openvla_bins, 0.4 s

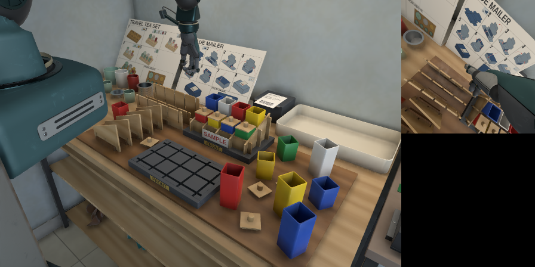R -70 -207 957, -41 91 9, 57 18 80, 0, tips 64 96 80, 23 68 98, 5 70 103. Base. Camera 498, 0 -86 -51

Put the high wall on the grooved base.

115 116 149 120 114 124 0 128 128 128 128 128 128 128 128 128 128 128 128
